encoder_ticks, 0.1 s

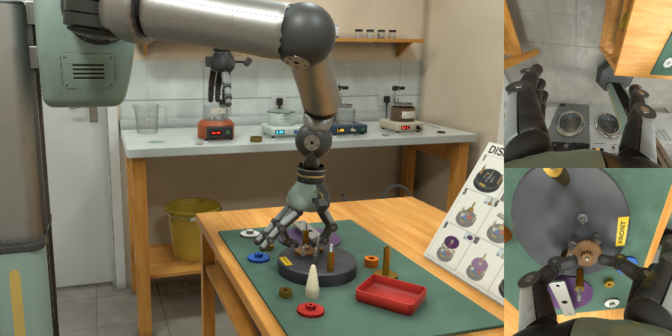R joints 83 34 -113 97 -65 -7 -28, 477 -189 902, -5 0 -100, -100 1 5, 27, tips 0 -23 129, 23 102 129, 0 21 130, -23 100 131. L joints -20 129 8 116 -58 25 -137, 441 429 1165, 0 0 -100, 0 -100 0, 126, tips 0 76 145, 23 -74 147, 0 -74 147, -23 -74 147. Torso joints 876. Base. Camera 59 -1200 1320, 28 94 -22, 96 -28 1
2990,2440,762,3152,1306,1973,1734,27,0,-23,129,23,102,129,0,21,130,-23,100,131,1816,3518,2145,3366,1384,2337,493,126,0,76,145,23,-74,147,0,-74,147,-23,-74,147,876,0,0,2048

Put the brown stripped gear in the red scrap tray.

2979,2437,759,3144,1315,1964,1732,23,0,-20,129,23,102,129,0,19,131,-23,103,129,1816,3518,2145,3366,1384,2337,493,126,0,76,145,23,-74,147,0,-74,147,-23,-74,147,876,0,0,2048
